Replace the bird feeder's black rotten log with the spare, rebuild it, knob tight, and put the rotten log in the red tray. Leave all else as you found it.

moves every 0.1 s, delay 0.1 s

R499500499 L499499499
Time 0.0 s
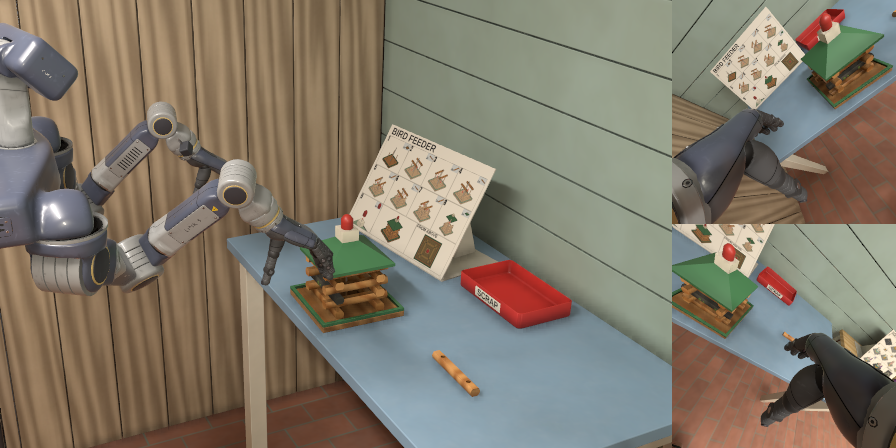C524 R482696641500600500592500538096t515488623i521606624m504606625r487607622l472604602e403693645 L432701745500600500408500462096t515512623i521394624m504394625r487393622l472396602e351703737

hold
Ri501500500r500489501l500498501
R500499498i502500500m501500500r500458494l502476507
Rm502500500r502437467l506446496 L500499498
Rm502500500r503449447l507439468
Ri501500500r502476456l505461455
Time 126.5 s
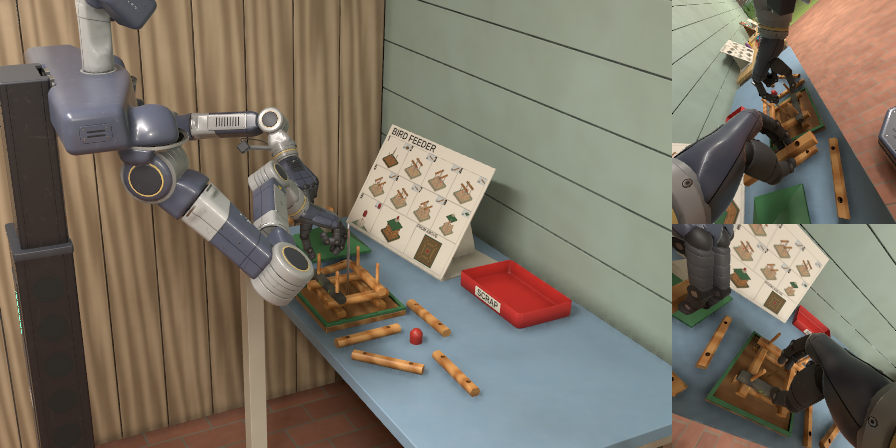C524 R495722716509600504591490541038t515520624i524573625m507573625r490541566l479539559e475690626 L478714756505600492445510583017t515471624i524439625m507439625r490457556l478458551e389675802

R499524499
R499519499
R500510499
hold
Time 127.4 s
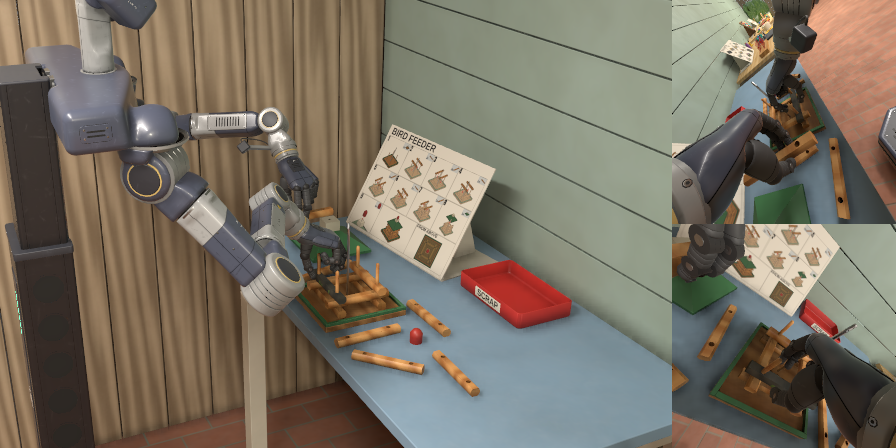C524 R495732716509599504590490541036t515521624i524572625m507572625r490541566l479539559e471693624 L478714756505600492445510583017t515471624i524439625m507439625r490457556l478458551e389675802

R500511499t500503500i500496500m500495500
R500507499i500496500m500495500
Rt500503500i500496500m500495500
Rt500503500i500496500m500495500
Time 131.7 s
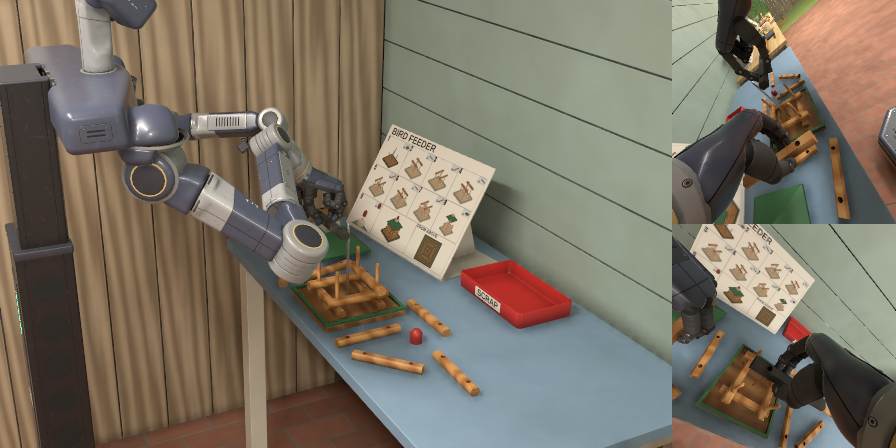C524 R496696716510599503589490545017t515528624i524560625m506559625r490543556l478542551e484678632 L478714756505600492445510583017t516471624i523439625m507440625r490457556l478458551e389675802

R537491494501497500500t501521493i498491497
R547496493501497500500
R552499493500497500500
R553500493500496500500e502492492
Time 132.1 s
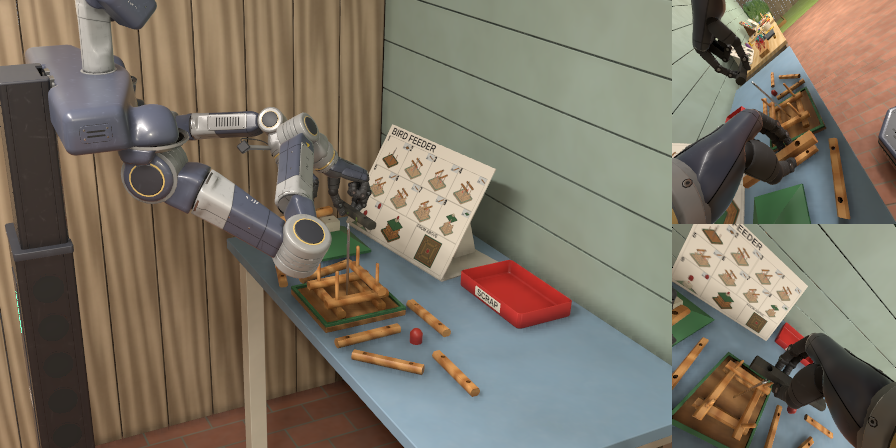C524 R512691715509600503587490549017t515528624i524560625m506559625r490543556l478542551e485674628 L478714756505600492445510583017t516471624i523439625m507440625r490457556l478458551e389675802

R553500493501496500500e503491494
R553499492501497499500e504491499
R553500493501497499500e504491504
R552501493501497499500e505490508
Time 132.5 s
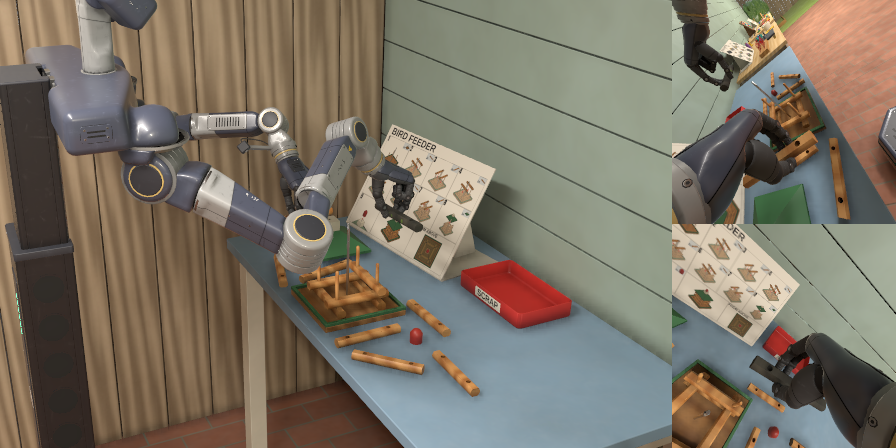C524 R536691712508600504584491554017t515528624i523560625m506560625r490543556l478542551e486670625 L478714756505600492445510583017t516471624i523439625m507440625r490457556l478458551e389675802

R546507494501497499500e504494510
R538516495501496499500e503498511
R527527496500496500500
R517537497500497499500
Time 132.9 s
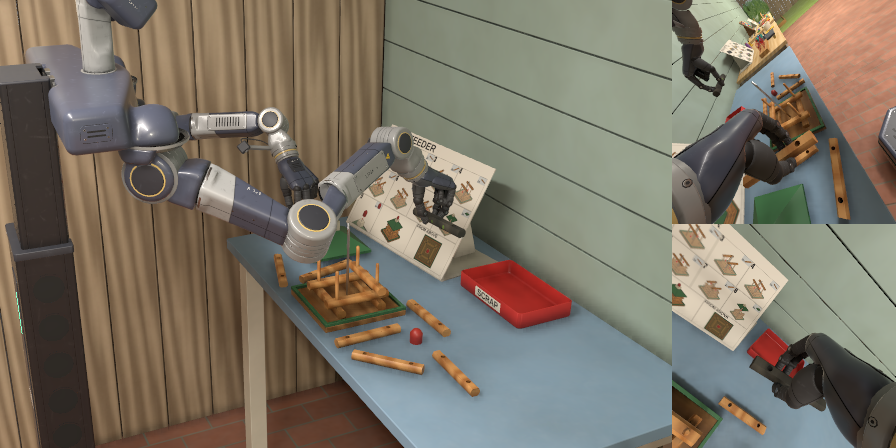C524 R556695710508600505581491558017t515528624i523560625m506560625r490543556l478542551e488667629 L478714756505600492445510583017t516471624i523439625m507440625r490457556l478458551e389675802

R508547499501497499500
R502552499501497499500
R499551500500497500500
R498546500500497500500e493515506
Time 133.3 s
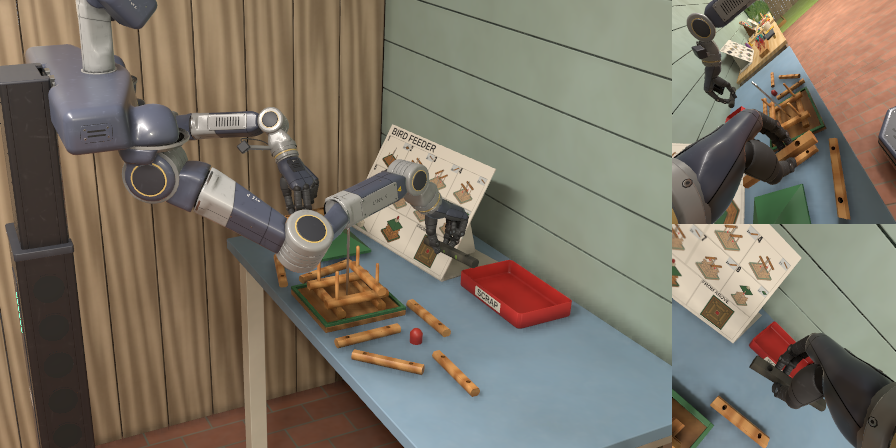C524 R562714709508600506578490562017t515528624i523560625m506560625r490543556l478542551e485675632 L478714756505600492445510583017t516471624i523439625m507440625r490457556l478458551e389675802

R498535500500497500500e494510504 Lt500479493i499510497
R499523499e496506504
R499510499
hold
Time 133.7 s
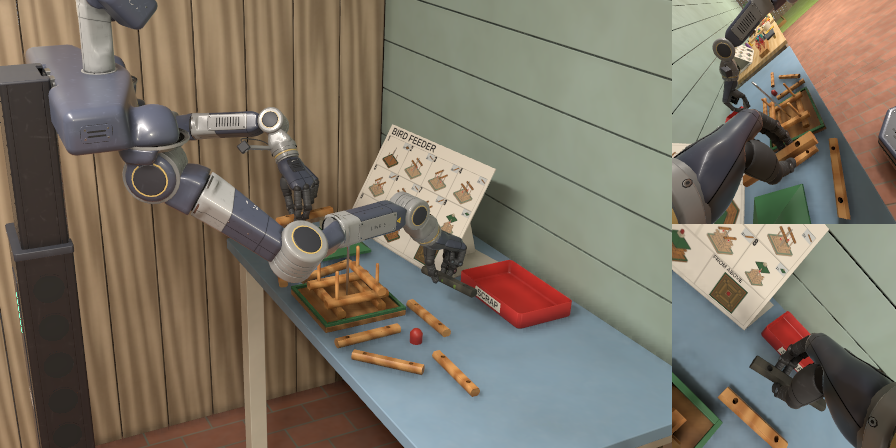C524 R561730709507600506576491565017t515528624i523560625m506560625r490543556l478542551e483680634 L478714756505600492445510583017t515471624i524439625m507439626r490457556l478458551e389675802

hold
hold
Rt500521493i499492497m499487494
R498499500
hold
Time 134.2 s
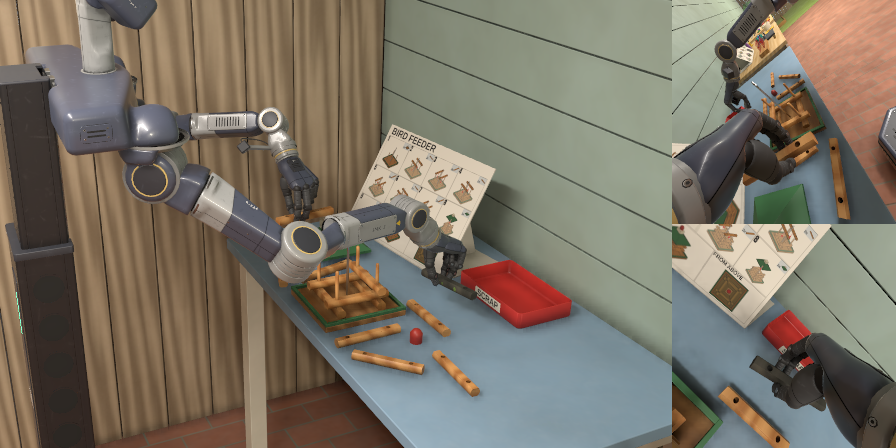C524 R561731709507600506576491565017t514528624i523560625m506560625r490543556l478542551e482680634 L478714756505600492445510583017t515471624i524439625m507439626r490457556l478458551e389675802

hold
hold
B503500500
B510500500
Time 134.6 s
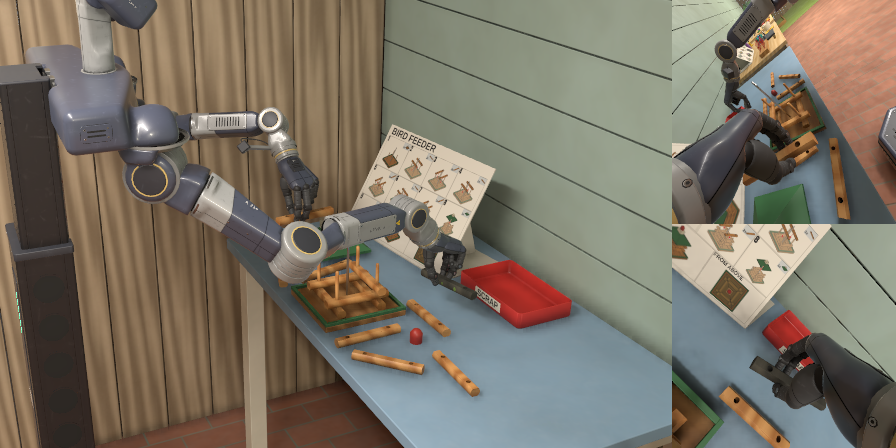C524 R561731709507600506576491565017t514528624i524560625m506560625r490543556l478542551e482680634 L478714756505600492445510583017t515471624i524439625m507439626r490457556l478458551e389675802

B521500500
Lt502479493m499510496 B531500500
R503502501500500500500 B539500500
B545500500
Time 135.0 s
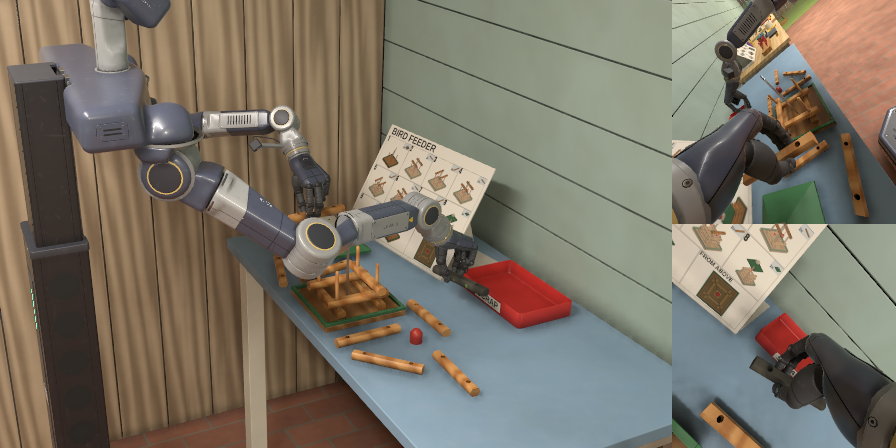C524 R573731715507600506576490565017t514528624i524560625m506559625r490543556l478542551e494680639 L489714761505600492445510583017t515471624i524439625m507439626r490457556l478458551e401675807

B548500501
B548500501
R497498499 B545500500
B540500500
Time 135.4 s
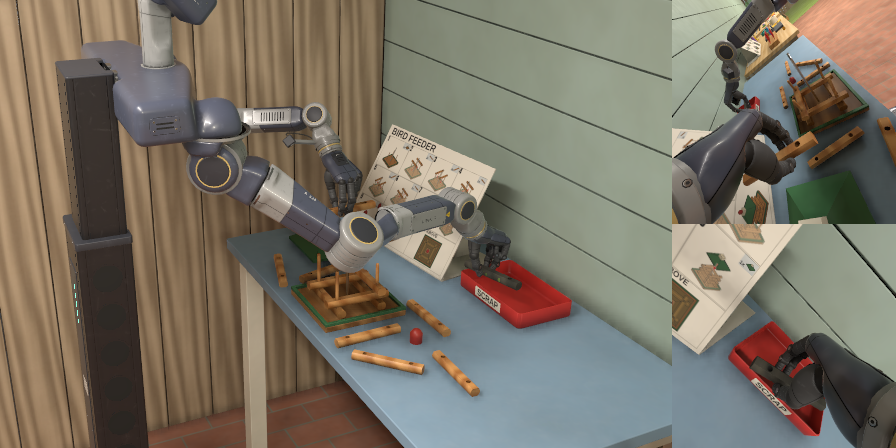C524 R592731724507600506575490565017t514528624i524560625m506560625r490543556l478542551e513680647 L509714770505600492445510583017t515471624i524439625m507439626r490457556l478458551e420675816

B532500500
B523500500
B512500500
hold
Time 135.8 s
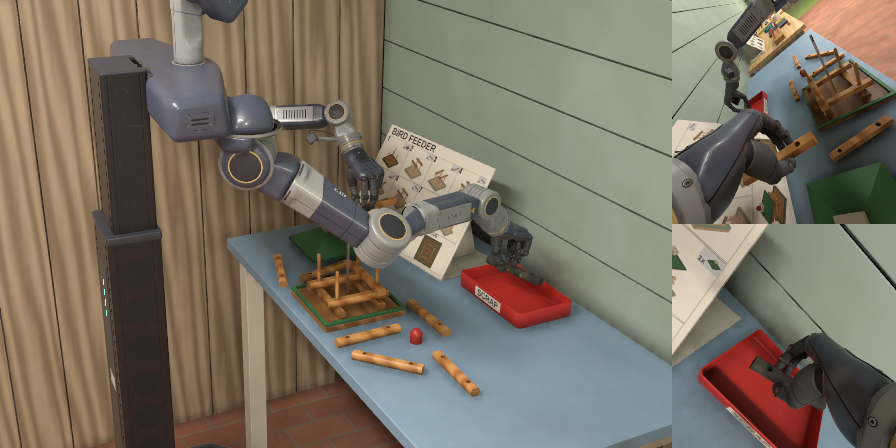C524 R602731728507600506575491565017t514528624i524560625m506560625r490543556l478542551e522681651 L518714774505600491445510583017t515471624i524439625m507439626r490457556l478458551e428675820

hold
hold
hold
Lt503479493
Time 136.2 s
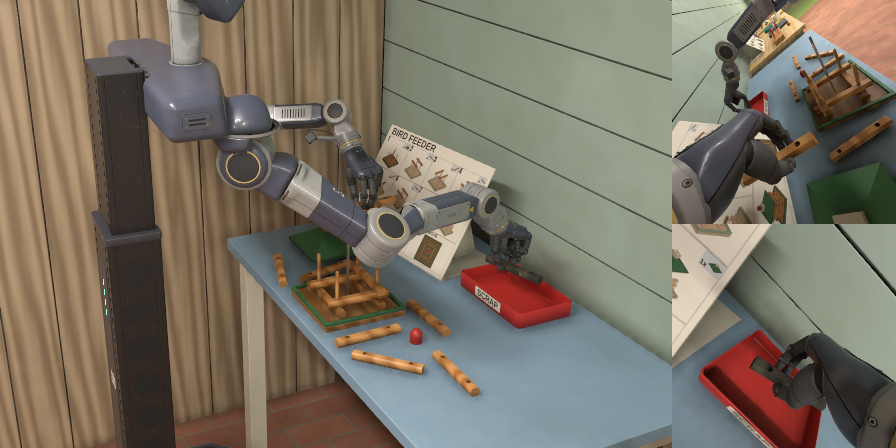C524 R601730727508600506575490565017t514528624i524560625m506559625r490543556l478542551e523681651 L517713774505600492445510583017t515471624i524439625m507439626r490457556l478458551e429675820

Rt502522493i499493498
hold
hold
hold
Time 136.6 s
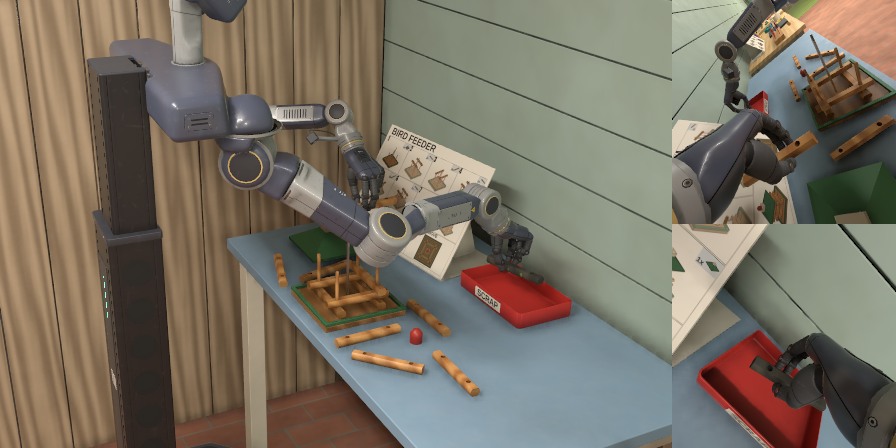C524 R602730728507600506575490565017t514528624i524560625m506560625r490543556l478542551e523680652 L518714774505600492445510583017t516471624i524439625m507439626r490457556l478458551e429675820

hold
R500507499
R501515499
R501522499
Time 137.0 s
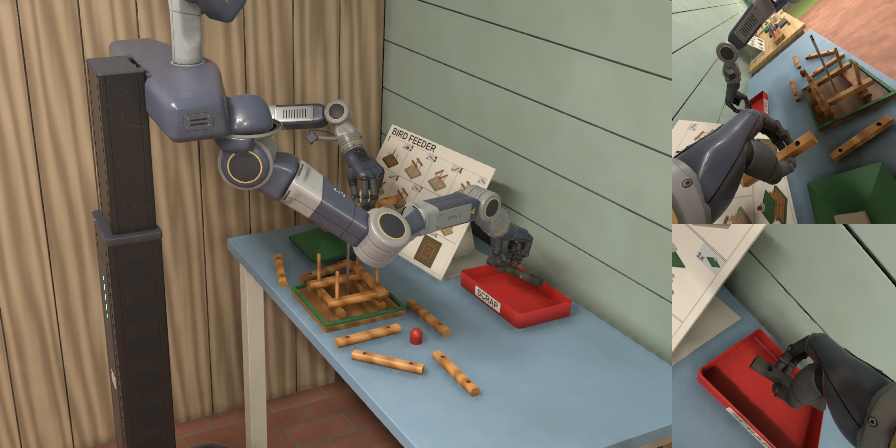C524 R602734728507600506575491565017t514528624i524560625m506560625r490543556l478542551e522681653 L518714774505600492445510583017t516471624i524439625m507439626r490457556l478458551e429675820

R501525499
R500525499
R499523499
R499517499
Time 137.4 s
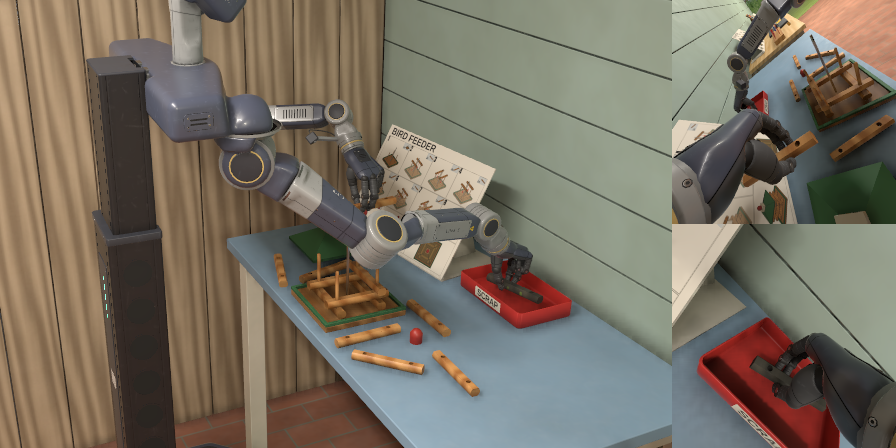C524 R602744727507600506575491565017t514528624i524560625m506560625r490543556l478542551e521684656 L518714774505600492445510583017t516471624i524439625m507439626r490457556l478458551e429675820

R499511499
R499505499
hold
hold
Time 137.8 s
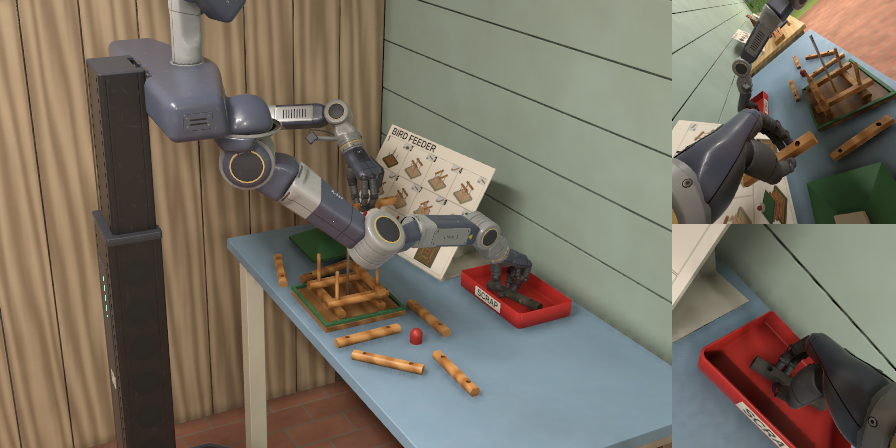C524 R603748727508600506575490565017t514528624i524560625m506560625r490543556l478542551e520685658 L518714774505600492445510583017t516471624i524439625m507439626r490457556l478458551e429675820

hold
Rt500511497i499496499m500493497
Rt500501500i500500501m500499500
Rt500499500i500502500m500501500
Rt500497500i500503500m500502500
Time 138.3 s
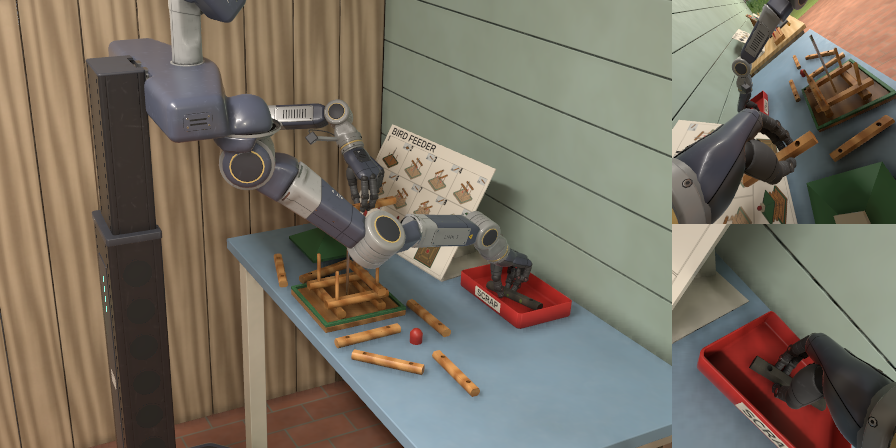C524 R603748728508600506575490565019t514527624i524562626m506561626r490543556l478542551e520685658 L518714774505600492445510583017t516471624i524439625m507439626r490457556l478458551e429675820

Rt500496500i500504499m500503499
Rt500492500i500509499m500510499r500499502l500499501
Rt501489500i500509499m500512499r500497503l501498505
Rt501488501i500507500m500508500r500498506l500499504
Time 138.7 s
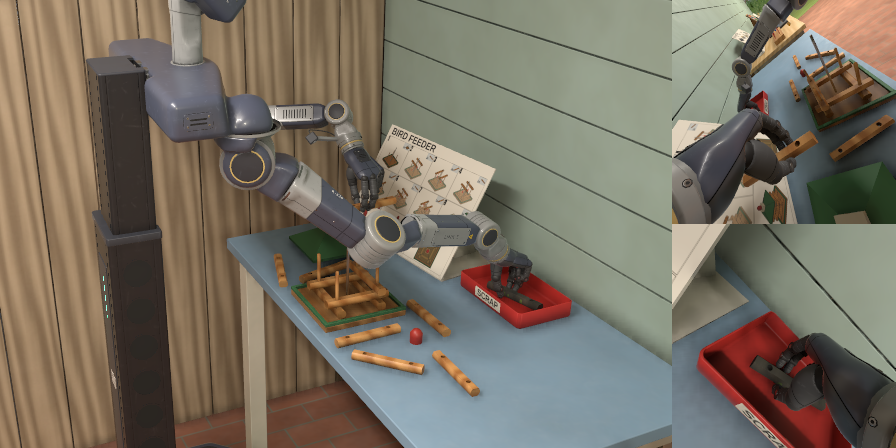C524 R603748728508600506575490565028t514525623i524568625m506568625r490542557l478541551e520685658 L518714774505600492445510583017t516471624i524439625m507439626r490457556l478458551e429675820

Rt501489501r500499504l501498504
Rl500499504
Rr500500502l501499504
Rr500500502l500500503
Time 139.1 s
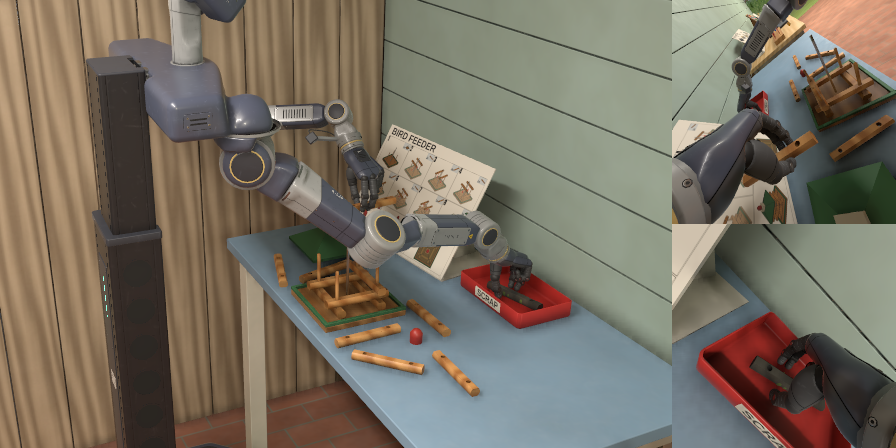C524 R603747728508600506575490565041t515518624i524573625m506573625r490540562l478539558e520685658 L518714774505600492445510583017t516471624i524439625m507439626r490457556l478458551e429675820

R498498499r500500502
R497490499r500500502
R498478499t500499500r500500502
R499466499t500506500r500500502e506490489
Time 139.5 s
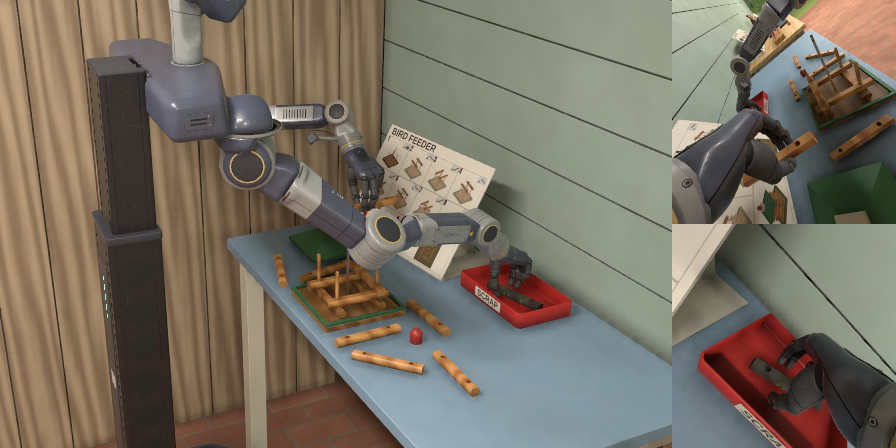C524 R602743728507600506575490565045t515513624i524573625m506573625r490540565l478539559e521684656 L518714774505600492445510583017t516471624i524439625m507439626r490457556l478458551e429675820

R499463495t500507500e507488487
R498466490t500506500
R498476481500502500500
R498487470501505500500
